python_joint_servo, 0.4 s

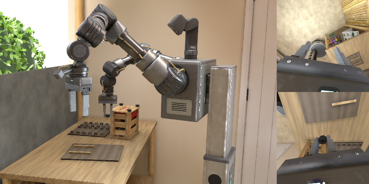R joints 108 9 -124 83 -61 21 48, 584 -122 187, 0 1 -100, 89 45 1, 26. L joints 133 12 86 112 65 36 19, 280 610 382, -1 0 -100, 89 -46 -1, 80. Torso joints 777. Base. Camera -362 1524 618, 41 -90 -15, -91 -41 2
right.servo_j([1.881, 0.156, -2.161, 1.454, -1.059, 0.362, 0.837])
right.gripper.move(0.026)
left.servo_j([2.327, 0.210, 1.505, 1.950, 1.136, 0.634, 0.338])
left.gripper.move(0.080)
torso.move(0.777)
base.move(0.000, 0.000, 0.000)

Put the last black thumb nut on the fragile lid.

right.servo_j([1.973, 0.281, -2.216, 1.392, -1.110, 0.467, 0.340])
right.gripper.move(0.000)
left.servo_j([2.330, 0.208, 1.504, 1.948, 1.137, 0.639, 0.341])
torso.move(0.776)
base.move(0.000, 0.000, 0.001)
